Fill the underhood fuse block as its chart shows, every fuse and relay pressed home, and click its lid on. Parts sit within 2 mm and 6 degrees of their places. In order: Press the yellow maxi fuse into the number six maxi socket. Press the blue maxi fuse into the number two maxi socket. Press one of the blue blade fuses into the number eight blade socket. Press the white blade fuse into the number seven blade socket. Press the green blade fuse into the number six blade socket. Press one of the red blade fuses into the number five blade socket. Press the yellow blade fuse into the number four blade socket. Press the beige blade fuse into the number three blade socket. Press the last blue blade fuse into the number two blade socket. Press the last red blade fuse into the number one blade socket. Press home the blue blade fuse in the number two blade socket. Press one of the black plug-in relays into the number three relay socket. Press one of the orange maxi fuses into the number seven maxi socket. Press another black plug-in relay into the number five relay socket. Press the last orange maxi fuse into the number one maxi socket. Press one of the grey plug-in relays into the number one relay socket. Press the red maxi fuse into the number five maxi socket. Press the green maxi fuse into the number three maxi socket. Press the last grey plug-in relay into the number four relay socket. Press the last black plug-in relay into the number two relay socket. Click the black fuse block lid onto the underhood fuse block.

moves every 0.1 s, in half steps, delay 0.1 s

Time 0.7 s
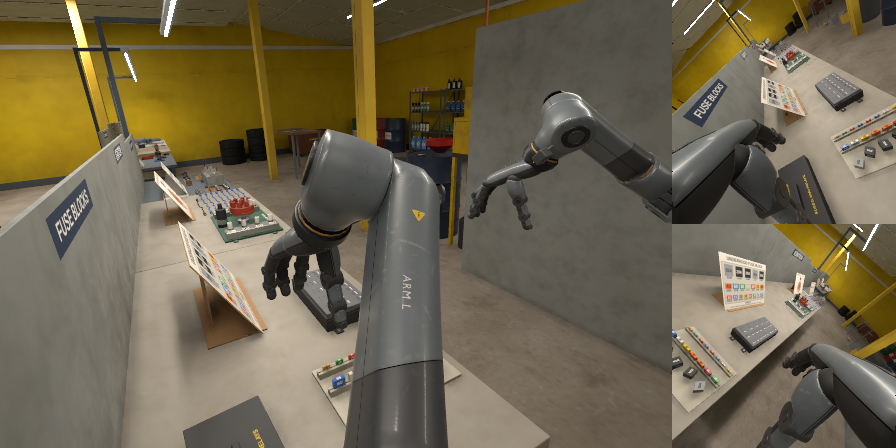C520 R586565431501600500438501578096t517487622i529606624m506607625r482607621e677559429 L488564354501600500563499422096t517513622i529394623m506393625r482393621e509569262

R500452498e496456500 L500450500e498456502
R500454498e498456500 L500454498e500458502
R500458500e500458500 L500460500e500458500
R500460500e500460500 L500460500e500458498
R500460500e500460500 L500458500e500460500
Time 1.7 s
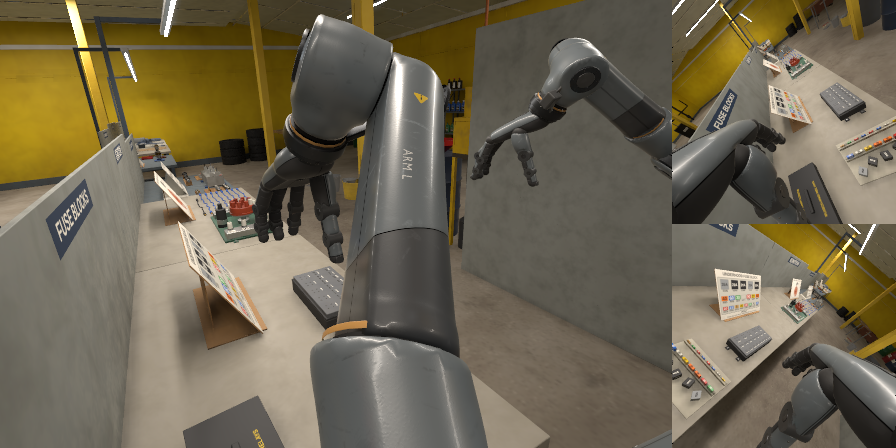C520 R586542431501600500438501578096t517487622i529606624m506607625r482607621e677536429 L488541354501600500563499422096t517513622i529394623m506393625r482393621e509547262

R502470500e502468500 L500468500e500468498
R502464500e500464500 L500464500e500464500
R500460500e500460500 L502462500e500462500
R500462500e500460500 L502462500e500462498
R500458500e500458500 L500458500e500458500
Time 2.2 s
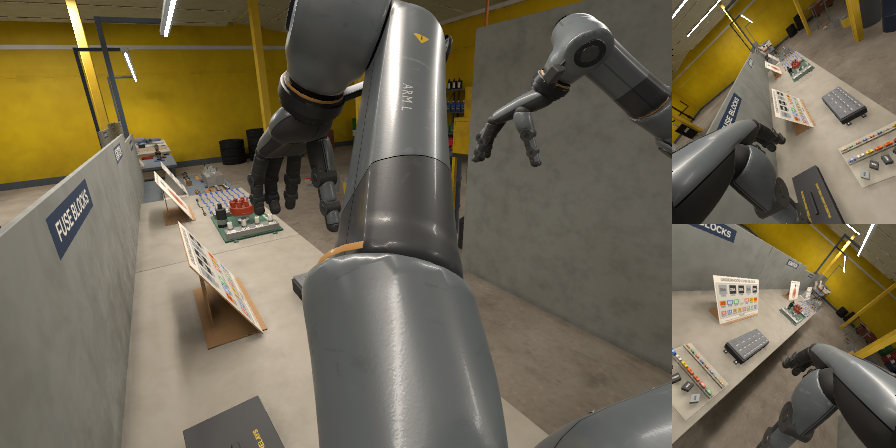C520 R586532431501600500438501578096t517487622i529606624m506607625r482607621e677527429 L488531354500600500563499422096t517513622i529394623m506393625r482393621e509537262

R500454500e498456500 L500454500e500454500
R500456500e500456500 L500456500e500456500
R500458498e500458500 L500458500e500458500
R500460498e500460500 L500460500e500460500
R500462500e500462500 L500462498e500462498
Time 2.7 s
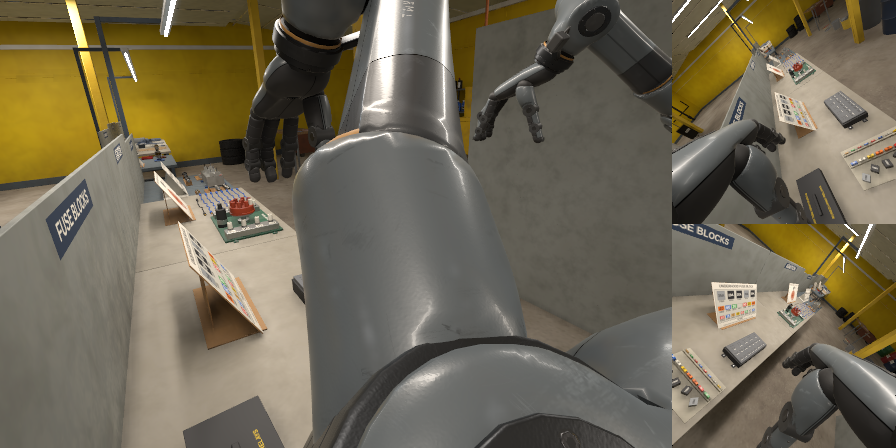C520 R586521431501600500438501578096t517487622i529606624m506607625r482607621e677515429 L488519354501600500563499422096t517513622i529394623m506393625r482393621e509525262

R500462500e502462500 L500462498e500462498
R500464500e502462500 L500464500e500464500
R502468500e504464500 L500468500e500466498
R502476500e504470500 L500476500e502472496
R500486500e502482500 L502486500
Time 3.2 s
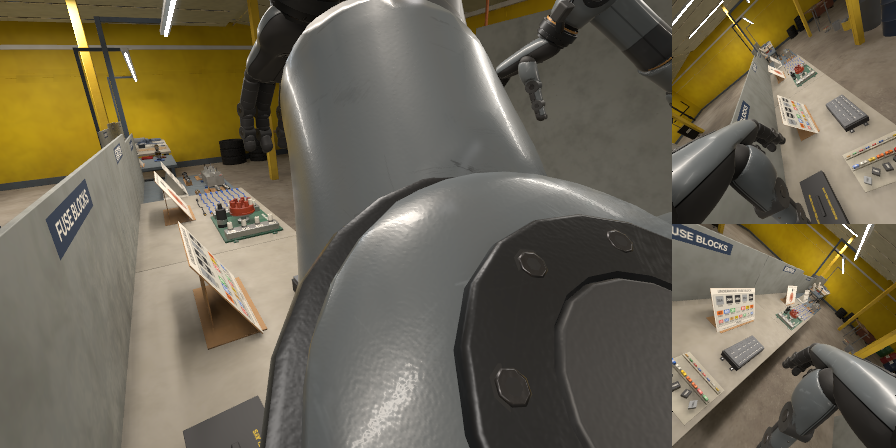C520 R586511431501600500438501578096t517487622i529606624m506607625r482607621e677505429 L488510354501600500563499422096t517513622i529394623m506393625r482393621e509515262

hold
L500500500
hold
hold
hold
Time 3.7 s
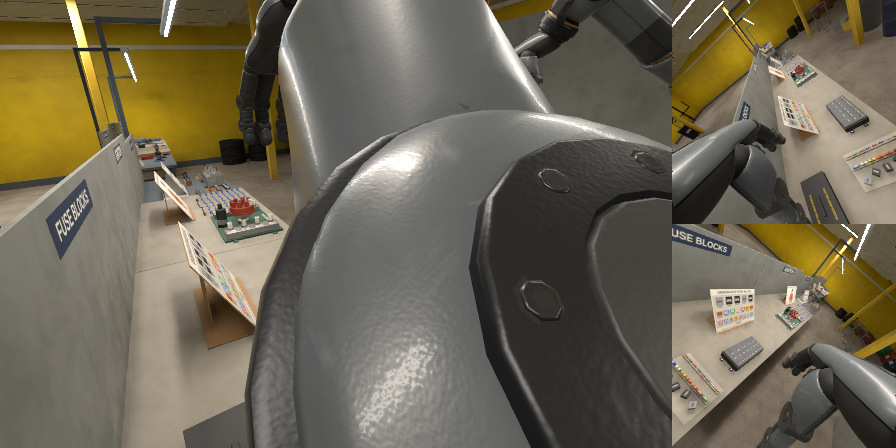C520 R586509431501600500438501578096t517487622i529606624m506607625r482607621e678503429 L488508354501600500563499422096t517513622i529394623m506393625r482393621e509513262

B500500499
B499500493
B499500485
B498500475
R504500502 L502498504 B497500467
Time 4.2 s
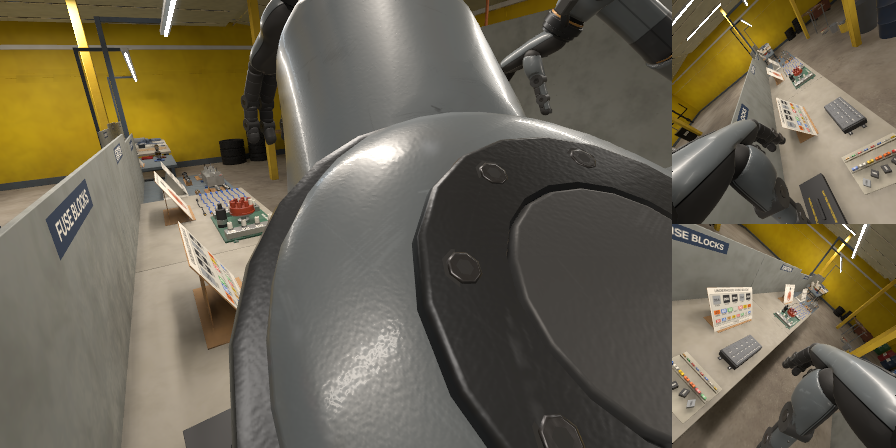C520 R588509431501600500439501579096t517487622i529606624m506607625r482607621e680503428 L489508356501600500561499421096t517513622i529394623m506393625r482393621e508513264

L504498504 B497500459
R506500501 B496500452
B495500446
L502500500 B495500440
R502498498 L502498500 B495500435
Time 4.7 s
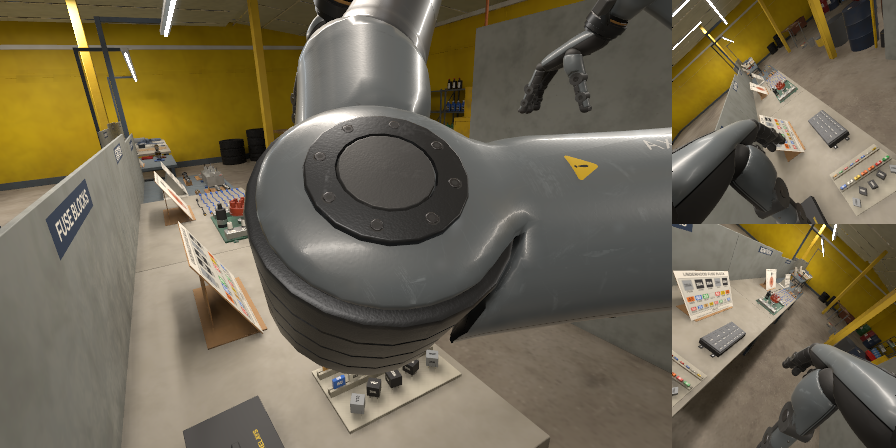C520 R613509436501600500454501589096t517487622i529606624m506607625r482607621e700503417 L502508379501600500546499411096t517513622i529394623m506393625r482393621e504513282

B494500429
L502500502 B493500425
B493501421
B493501418
R502498498 B493501416
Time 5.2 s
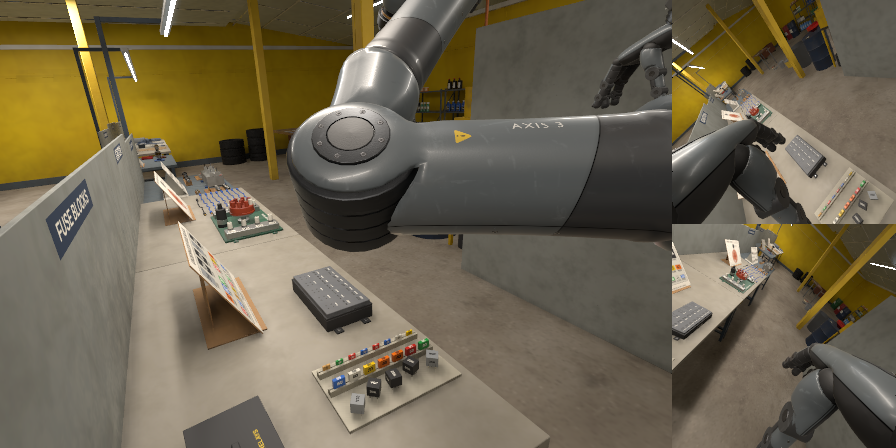C520 R651509433501600499480501598096t517487622i529606624m506607625r482607621e728503393 L529508410500600499521499402096t517513622i529394623m506393625r482393621e504513314

B493501416
B493501416
B493501416
B493501418
B493501421
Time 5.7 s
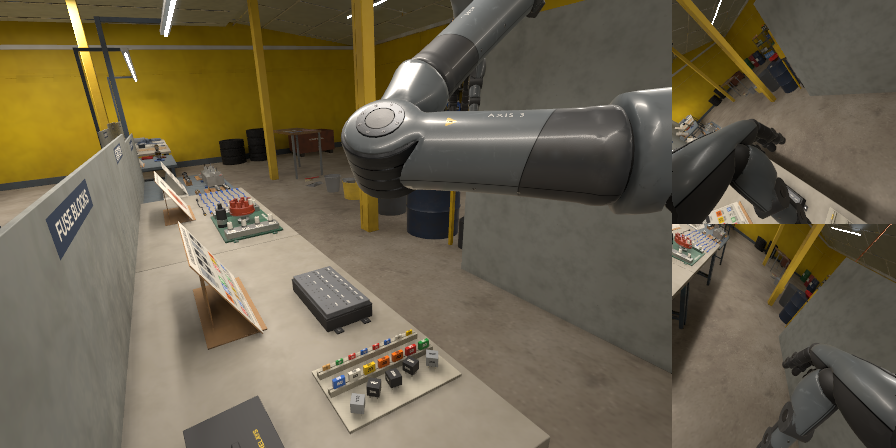C520 R691509418500600499511501599096t517487622i529606624m506607625r482607621e752503356 L568508434500600499489499401096t517513622i529394623m506393625r482393621e515513351

B494501424
B494501428
B494501434
B495501440
B496500446
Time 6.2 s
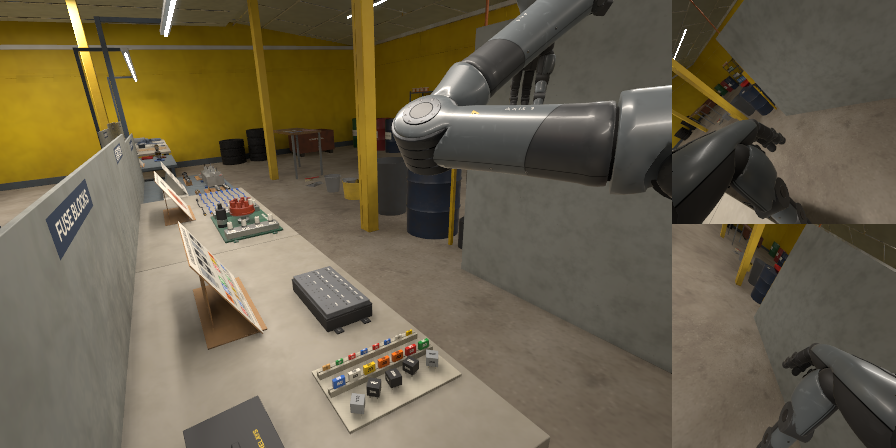C520 R719509398500600499536501593096t517487622i529606623m506607625r482607621e763503318 L603508443500600499465499406096t517513622i529394623m506393625r482393621e534513379

B496500452
R498500502 L496500500 B496500459
B497500467
B498500475
B499500483
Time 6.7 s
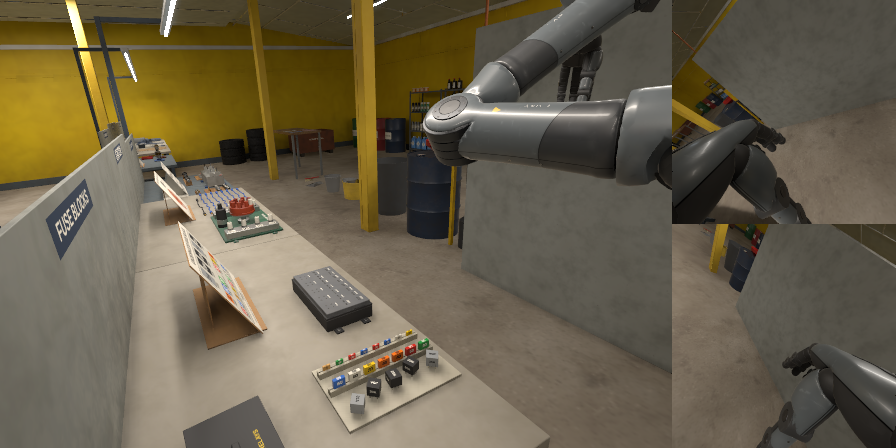C520 R735509379500600499552501586096t517487622i529606624m506607625r482607621e764503294 L629508444500600499449499414096t517513622i529394623m506393625r482393621e548513393

R496500504 L496500502 B500500491
B501500499
R498500502 B505500504
B510500508
B515500511
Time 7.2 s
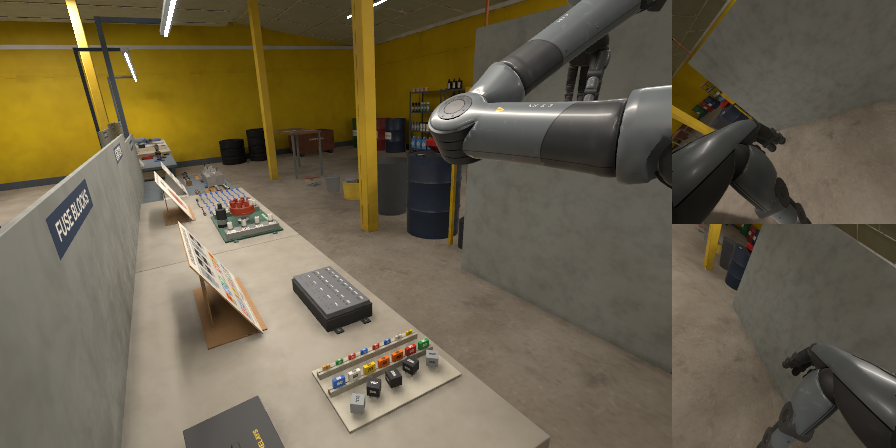C520 R736509378500600499553501585096t517487622i529606624m506607625r482607621e764503291 L631508445500600500447500415096t517513622i529394623m506393625r482393621e551513395

B520501513
B525501516
B529501518
B534501520
B539501524
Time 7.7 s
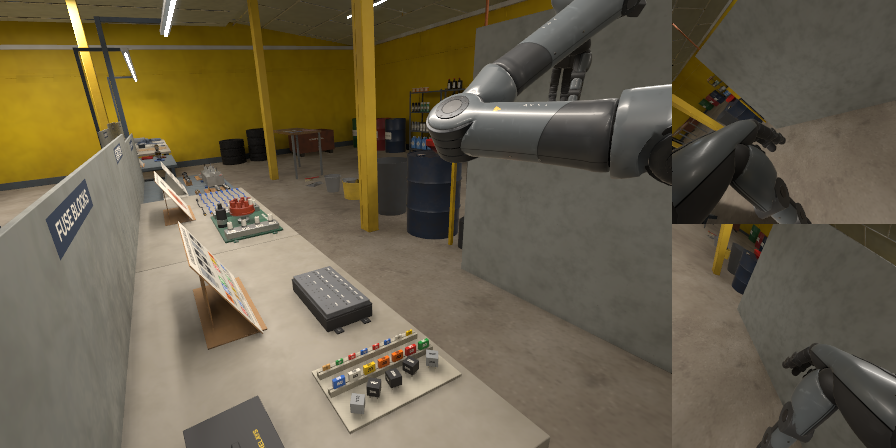C520 R737509396500600499548501588096t517487622i529606624m506607625r482607621e770503308 L628508456500600500453500412096t517513622i529394623m506393625r482393621e551513400

B543501528
L500502504 B546502531
B550502534
R496500504 B554502535
B557502536
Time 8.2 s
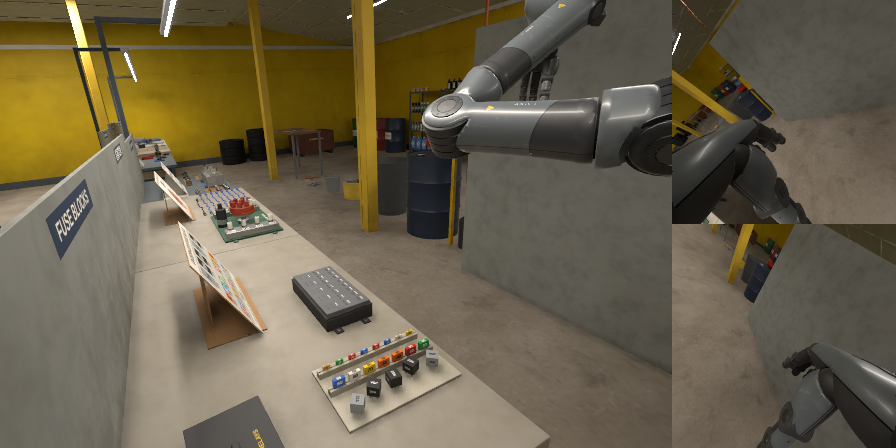C520 R737509425500600499538501592096t517487622i529606624m506607625r482607621e779503344 L622508473500600500462500407096t517513622i529394623m506393625r482393621e551513411

B560502540
B562503542
B565503544
L496500500 B567503544
B569503544
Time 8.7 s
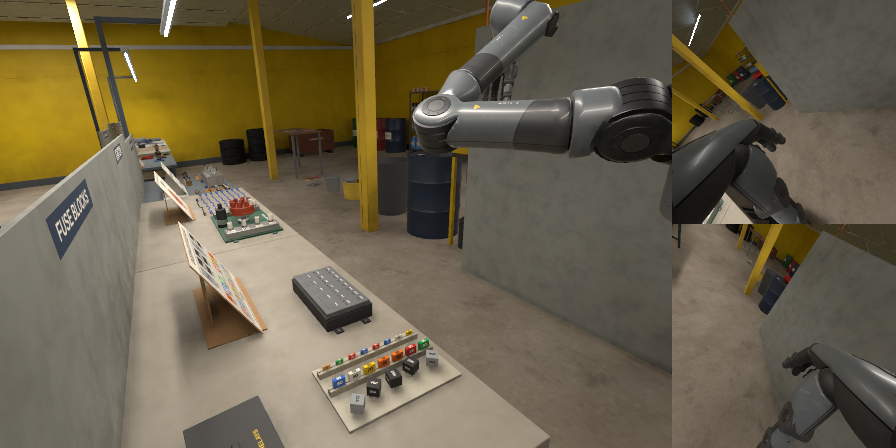C520 R730509473500600499522501597096t517487622i529606624m506607625r482607621e785503395 L609508501500600500478500402096t517513622i529394623m506393625r482393621e550513426

B569503546
B571503547
B572504548
R498500500 B572504548
B571504547
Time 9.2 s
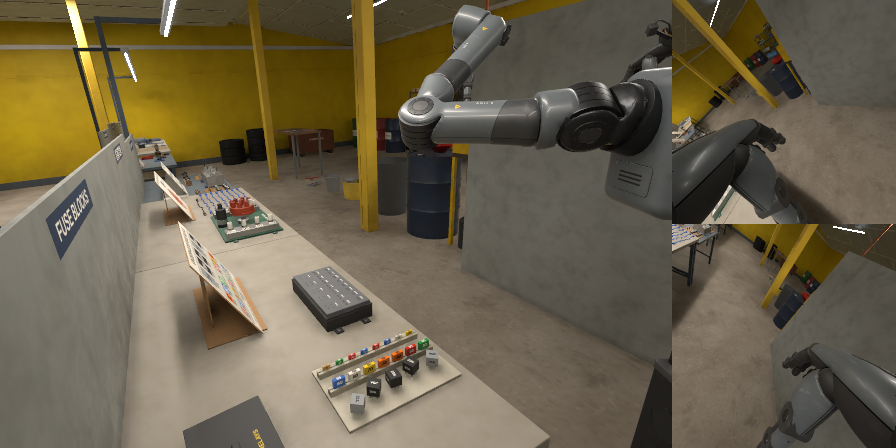C520 R713509522500600499504501600096t517487622i529606623m506607625r482607621e782503454 L589508527500600499496499400096t517513622i529394623m506393625r482393621e545513443

B571503545
B571503546
B570503546
B568504546
B566503544
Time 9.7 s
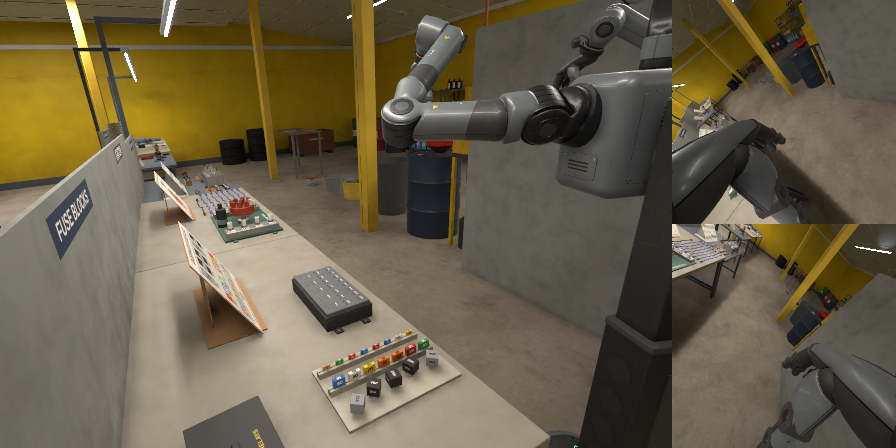C520 R689509566501600499487501599096t517487622i529606623m506607625r482607621e768503512 L565508550500600499514499401096t517513622i529394623m506393625r482393621e537513459

B564503541
B561503539
B559503538
B556502534
B553502532
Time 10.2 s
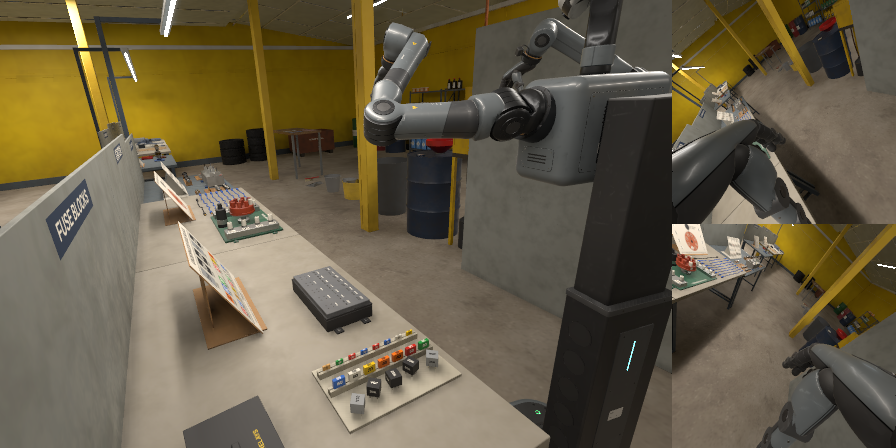C520 R662509598501600499472501596096t517487622i529606623m506607625r482607621e746503561 L543508564500600499529499404096t517513622i529394623m506393625r482393621e527513470

B549502531
B545502528
B541501524
L502498496 B537501521
R504498496 B532501518
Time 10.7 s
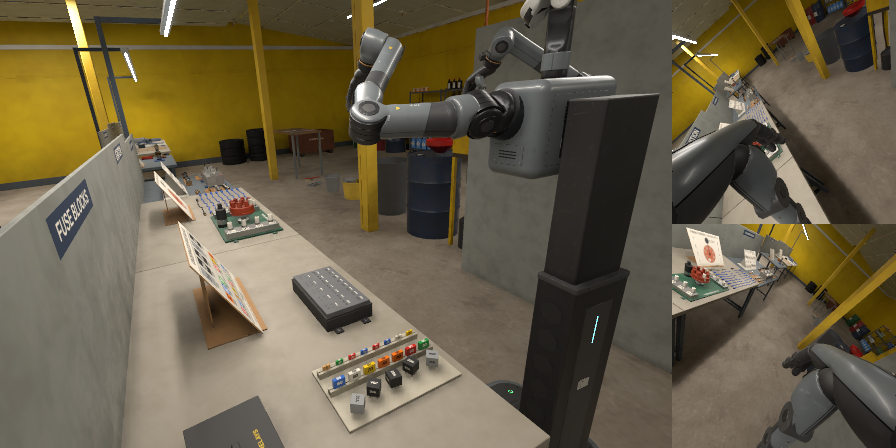C520 R635509624501600499460501592096t517487622i529606623m506607625r482607621e725503596 L521508574501600499541499409096t517513622i529394623m506393625r482393621e519513479

R506498497 L504498500 B528501516
B523500511
B518500508
B513500506
B509500506
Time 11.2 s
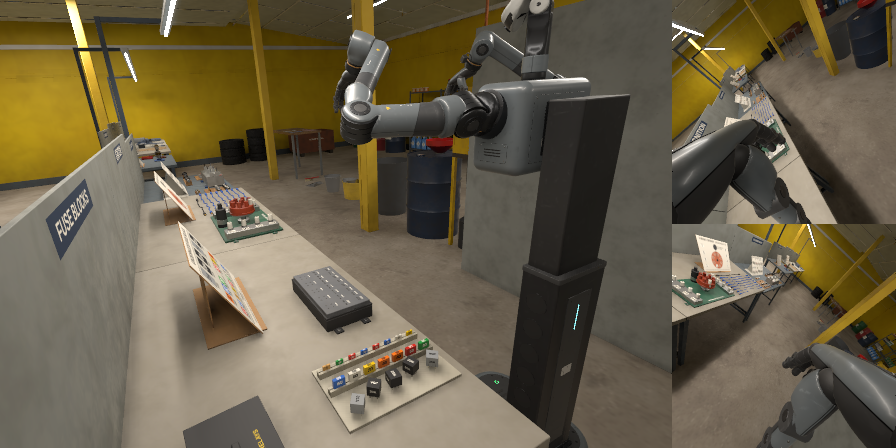C520 R623509634501600499455501589096t517487622i529606623m506607625r482607621e713503613 L512508579501600499546499411096t517513622i529394623m506393625r482393621e514513484

hold
B502500506
B504500512
B507500520
L496502500 B511500527
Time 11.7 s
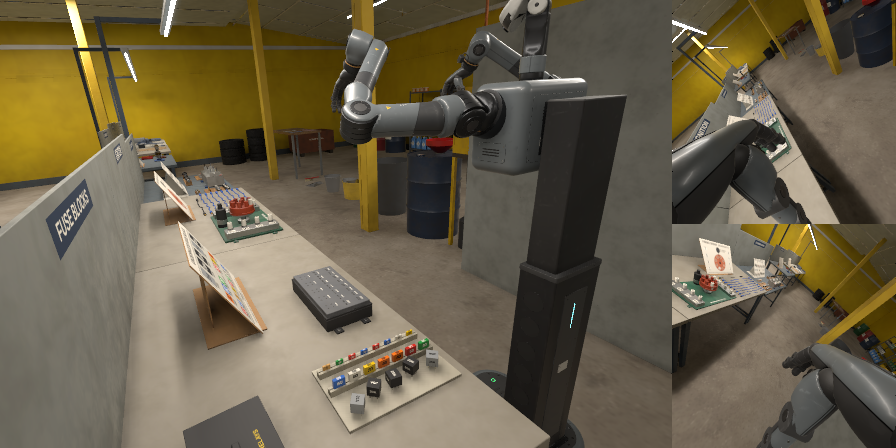C520 R619509636501600500453501588096t517487622i529606623m506607625r482607621e709503617 L509508578500600500548500412096t517513622i529394623m506393625r482393621e513513484

R492502503 B514501533
B518501539
L496502500 B520501544
B523501550
L500500498 B526501556
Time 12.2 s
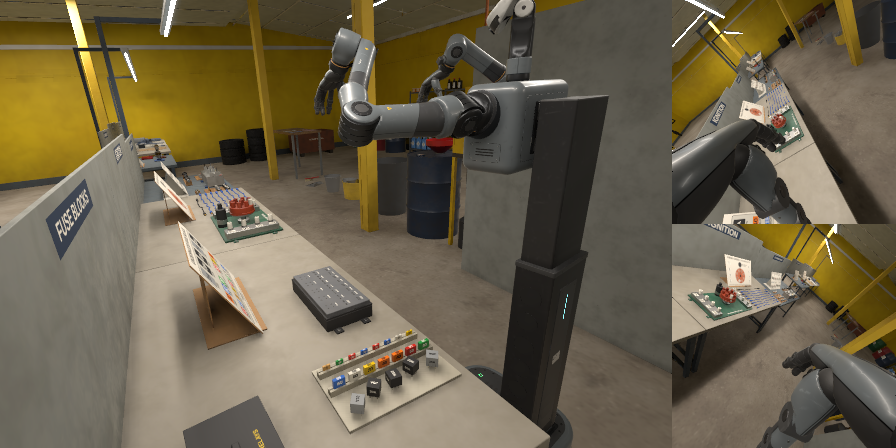C520 R597509639501600500442501581096t517487622i529606623m506607625r482607621e689503632 L496508567500600500559499419096t517513622i529394623m506393625r482393621e512513474

B528502562
B530502567
R494502499 L496502498 B532502571
B533502573
B534503578
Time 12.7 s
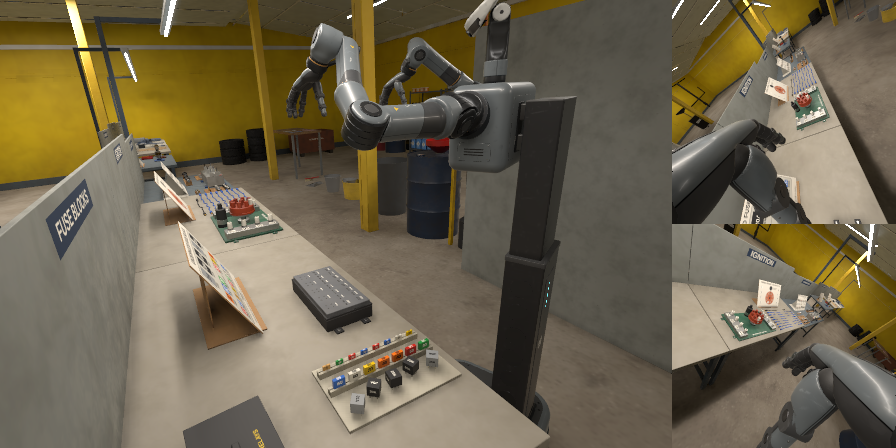C520 R553509636501600500422501563096t517487622i529606623m506607625r482607621e648503652 L475508539501600500578499438096t517513622i529394623m506393625r482393621e515514456

B536503582
L502498496 B537503583
B537503582
B536503583
R500498498 B536503583
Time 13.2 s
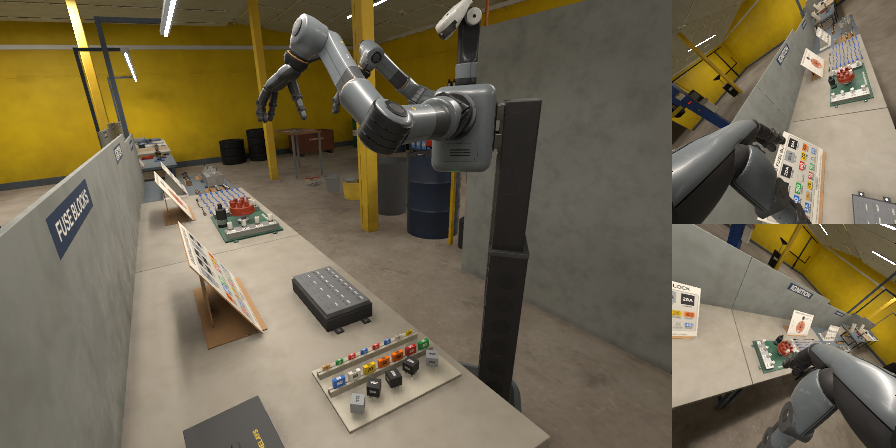C520 R505509618501600500407501536096t517487622i529606623m506607625r482607621e591503662 L461508502501600500594499465096t517513622i529394623m506393625r482393621e524514435

B536503582
B536503580
B534503577
B532503574
B531503569
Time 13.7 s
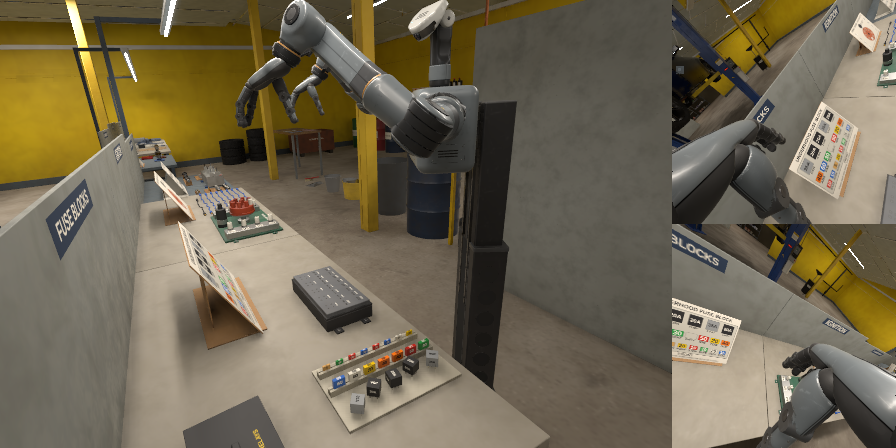C520 R469509590501600500400501509096t517487622i529606623m506607625r482607621e534502655 L458508466501600500600499492096t517513622i529394623m506393625r482393621e540514418

B529503564
B526502558
B524502552
R504498504 L502500502 B522502546
B519502541
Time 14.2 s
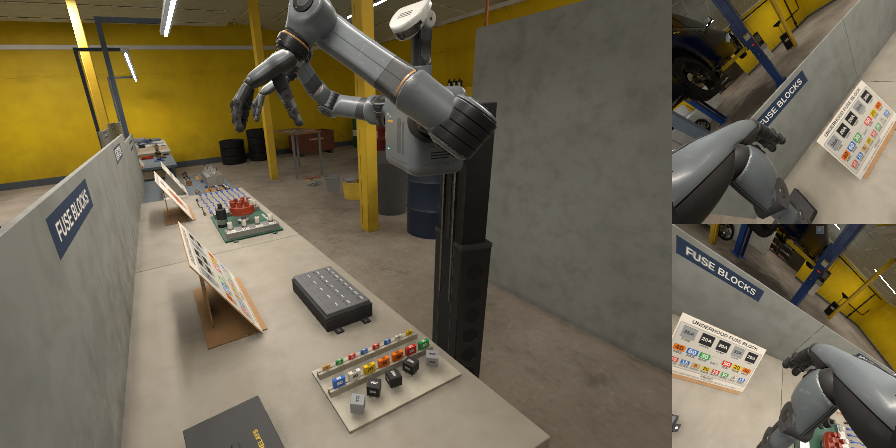C520 R443509555501600501402501482096t517487622i529606623m506607625r482607621e492502637 L466508433501600500598499518096t517513622i529394623m506393625r482393621e555514408

L500498502 B515501533
R502500502 B512501526
L502498504 B509501520
B506501514
R503498506 L500498504
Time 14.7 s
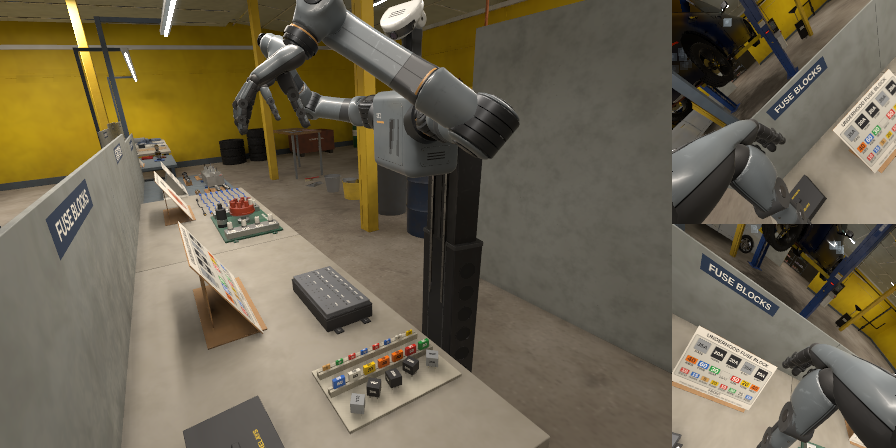C520 R435509539501600501404501472096t517487622i529606623m506607625r482607621e473503624 L470508420501600500596499529096t517513622i529394623m506393625r482393621e563513405

hold
R502500504
hold
hold
hold
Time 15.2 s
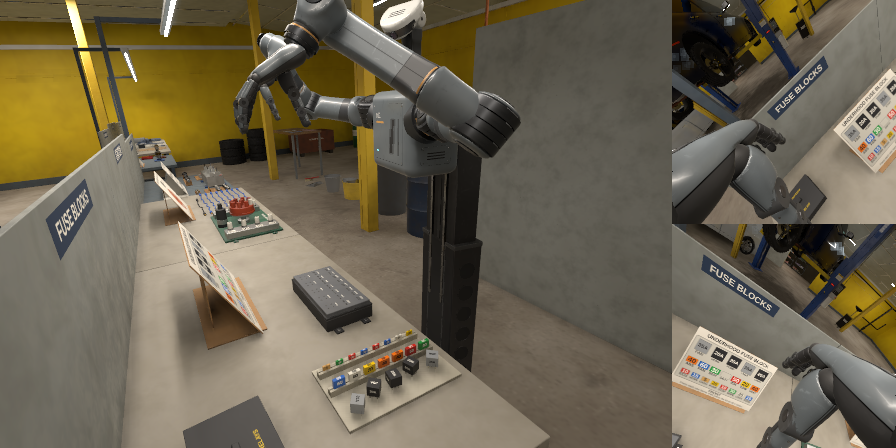C520 R435509540501600501404501471096t517487622i529606623m506607625r482607621e472503624 L470508420500600500596500529096t517513622i529394623m506393625r482393621e563513405

hold
hold
hold
hold
B500500500
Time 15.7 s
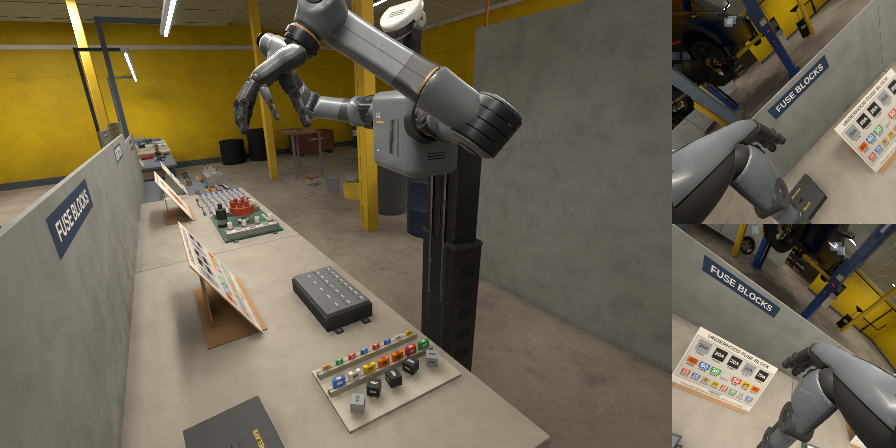C520 R435509539501600501404501471096t517487622i529606623m506607625r482607621e471503623 L471508420500600500596499530096t517513622i529394623m506393625r482393621e564513405

hold
Lr501516502
Lr504543493
Lr505562466
Lr503549449
hold
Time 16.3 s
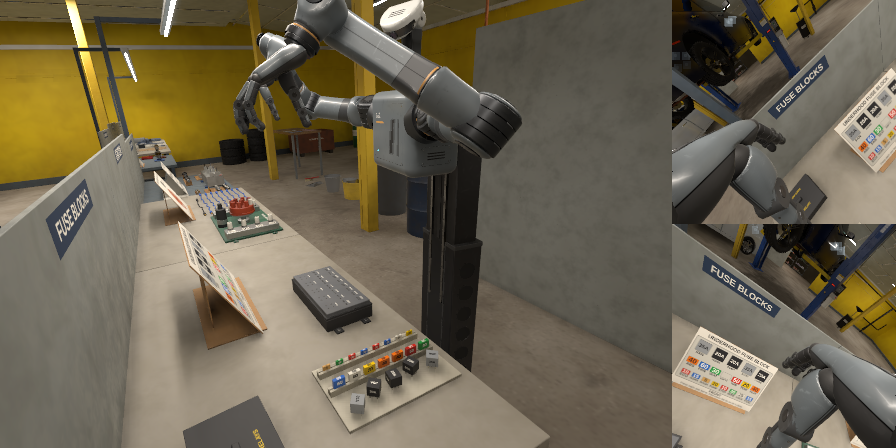C520 R435509539501600501404501471096t517487622i529606623m506607625r482607621e471503623 L471508420500600500596499530096t517513622i529394623m506393625r486437613e564513405

Lr500505479
Lr500501493
Lr500500495
R500508500e500508500 L500508500e500508500
R500524500e500524500 L500524500e500524500
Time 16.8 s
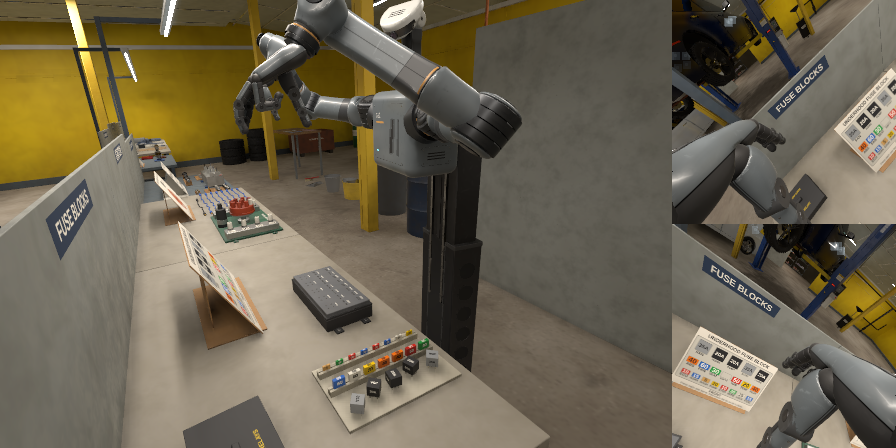C520 R435509539501600501404501471096t517487622i529606623m506607625r482607621e471503623 L471508420500600500596499530096t517513622i529394623m506393625r487460569e564513405

R500538500e500538500 L500538500e500538500
R500542500e500544500 L500542500e500542500
R500536500e500538500 L500536500e500538500
R500522500e500522500 L500522500e498524500
Re500508502
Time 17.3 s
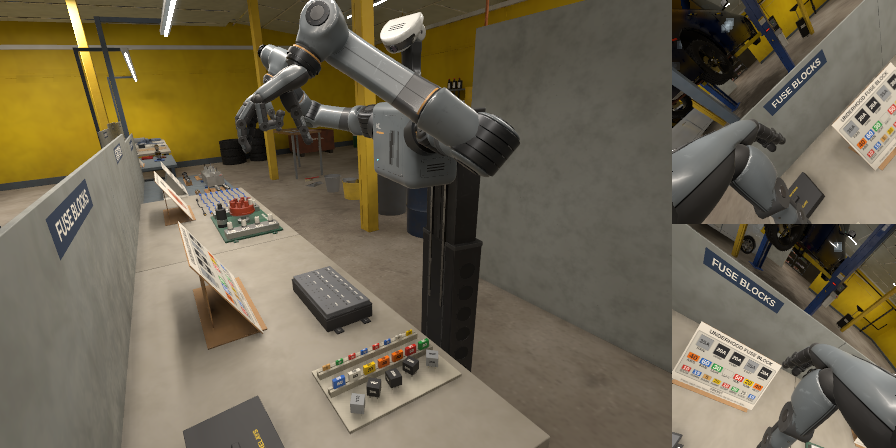C520 R435518539501600501404501471096t517487622i529606623m506607625r482607621e471512623 L470517420501600500596499529096t517513622i529394623m506393625r487460567e564522405

hold
hold
hold
hold
L506518497500506500500t500495502i499505501m500506500
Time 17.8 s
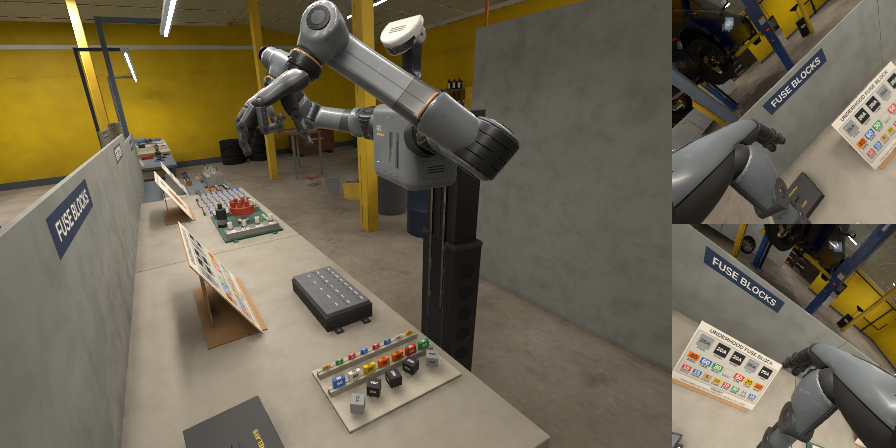C520 R435519539501600501404501471096t517487622i529606623m506607625r482607621e471512623 L471518420500600500596500530096t517513622i529394623m506393625r487460567e564523405

L514536496500512500500t500489502i499511501m500511500
L522550496500516500500t500489502i499511501m500512500
L526556495500520502500t500490500i499512500m500512500
L527566493500524500500t500490500i499512500m500512500
L527574493500526500500t500491500i499511500m500512500
